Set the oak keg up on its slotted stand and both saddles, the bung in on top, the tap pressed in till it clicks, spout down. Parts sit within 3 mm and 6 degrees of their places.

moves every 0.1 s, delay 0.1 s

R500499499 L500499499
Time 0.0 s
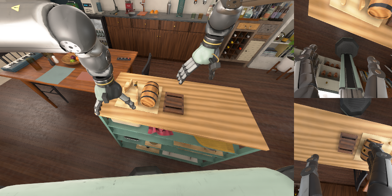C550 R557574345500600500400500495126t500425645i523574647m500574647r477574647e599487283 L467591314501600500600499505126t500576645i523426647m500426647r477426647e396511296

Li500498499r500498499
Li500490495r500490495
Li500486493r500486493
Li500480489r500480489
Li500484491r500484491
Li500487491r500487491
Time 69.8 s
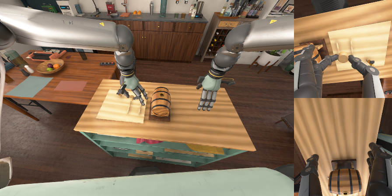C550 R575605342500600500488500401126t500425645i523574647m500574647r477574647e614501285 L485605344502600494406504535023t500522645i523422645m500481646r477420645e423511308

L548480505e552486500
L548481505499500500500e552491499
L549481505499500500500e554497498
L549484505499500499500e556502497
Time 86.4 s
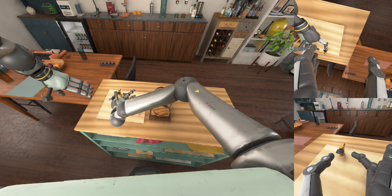C550 R453632368483530594598493520044t500468645i523603629m500530647r477599633e539570320 L412592338514595527401514501126t500576645i523426646m500426647r477426646e361527258

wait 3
L502498499
R502499500 L504498500
hold
hold
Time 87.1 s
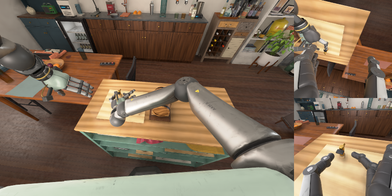C550 R453632368483530594598493520044t500468645i523603629m500530647r477599633e539570321 L412592338514595527401514501126t500576645i523426646m500426647r477426646e361526258

hold
R498505505501499500500
R495510511502499499500
R495510514502499499500
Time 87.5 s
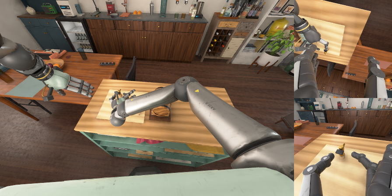C550 R452634370482529594598493521044t500468645i523603629m500530647r477599633e536569320 L412592338514595527401514501126t500576645i523426646m500426647r477426646e361526258

R497508515
R500505514
R501502510
hold
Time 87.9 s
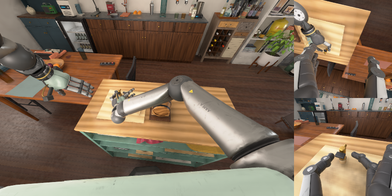C550 R451637376482528594597492521044t500468645i523603629m500530647r477599633e533567319 L412592338514595527401514501126t500576645i523426646m500426647r477426646e362526258

R501499501
hold
R501499500
hold
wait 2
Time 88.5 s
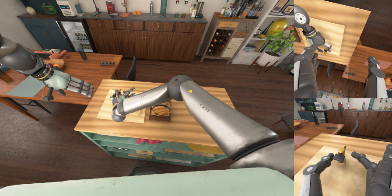C550 R451637378482528594597492521044t500468645i523603629m500530647r477599633e533567319 L412592338514595527401514501126t500576645i523426646m500426647r477426646e361526258

Rt500504500m500496500
R501499498t500507500m500493500
Rt500510500m500490500
Rt500512500m500488500
Rt500512500m500488500
Rt500512500m500489500
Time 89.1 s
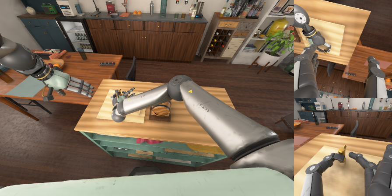C550 R451637377482528594597492521024t500478645i523603629m500519647r477599633e533567319 L412592338514595527401514501126t500576645i523426646m500426647r477426646e361526258

Rt500506498i500498501m500492497r500503497
Rt500512495i500495504m500482492r500501499
Rt500518491i500494505m500472484r500498502
R501497499t500519491i500494505m500471484r500495504
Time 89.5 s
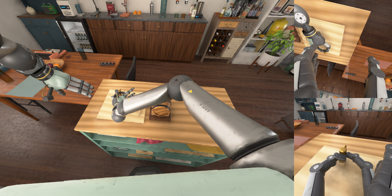C550 R451637377482528594597492521013t500483645i523600631m500513646r477598634e533567319 L412592338514595527401514501126t500576645i523426646m500426647r477426646e361526258

R501490499t500520491i500494505m500470484r500494504
R501482499i500494505r500494504
R501474499i500493505r500495503
R501471499i500493504r500494504
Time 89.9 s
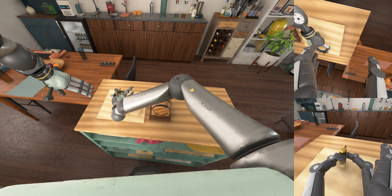C550 R451633377482528594597492521011t500484644i523594637m500513646r477591638e535565320 L412592338514595527401514501126t500576645i523426646m500426647r477426646e361526258

R501479499i500494504r500493504
Ri500494504
Ri500493504
Ri500496502r500496502
